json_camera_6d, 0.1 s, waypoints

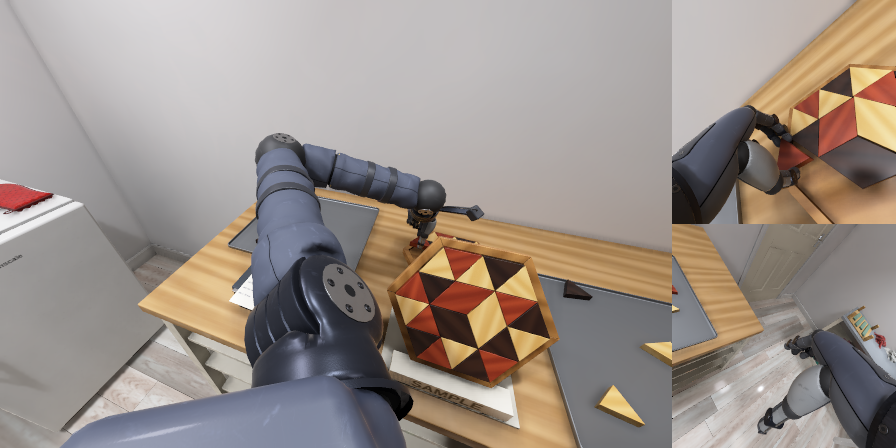R 577 268 -49, 0 80 61, 98 -11 14, 96, tips 15 -12 123, 21 106 124, 4 106 125, -13 107 122, -28 104 102. L 247 44 723, 0 80 61, -38 56 -74, 37, tips 15 -20 124, 24 -71 126, 6 -72 125, -10 -42 58, -21 -41 53. Base. Head 80 37. Camera 525, 0 -80 -60
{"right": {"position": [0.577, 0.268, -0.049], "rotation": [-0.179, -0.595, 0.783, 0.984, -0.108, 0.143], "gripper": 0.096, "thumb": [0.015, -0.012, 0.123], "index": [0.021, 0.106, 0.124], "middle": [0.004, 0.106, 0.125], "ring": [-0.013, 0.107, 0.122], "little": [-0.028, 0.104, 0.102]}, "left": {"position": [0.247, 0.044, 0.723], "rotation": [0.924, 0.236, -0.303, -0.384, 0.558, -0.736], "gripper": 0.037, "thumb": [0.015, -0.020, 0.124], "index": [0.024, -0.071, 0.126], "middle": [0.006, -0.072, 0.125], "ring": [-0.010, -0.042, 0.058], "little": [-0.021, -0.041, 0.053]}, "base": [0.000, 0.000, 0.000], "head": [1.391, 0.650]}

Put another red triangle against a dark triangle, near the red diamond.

{"right": {"position": [0.577, 0.268, -0.049], "rotation": [-0.179, -0.595, 0.783, 0.984, -0.108, 0.143], "gripper": 0.096, "thumb": [0.015, -0.012, 0.123], "index": [0.021, 0.106, 0.124], "middle": [0.004, 0.106, 0.125], "ring": [-0.013, 0.107, 0.122], "little": [-0.028, 0.104, 0.102]}, "left": {"position": [0.247, 0.051, 0.729], "rotation": [0.923, 0.234, -0.305, -0.384, 0.559, -0.734], "gripper": 0.022, "thumb": [0.015, -0.022, 0.124], "index": [0.023, -0.067, 0.125], "middle": [0.006, -0.070, 0.125], "ring": [-0.010, -0.041, 0.061], "little": [-0.021, -0.040, 0.056]}, "base": [0.000, 0.000, 0.002], "head": [1.376, 0.648]}
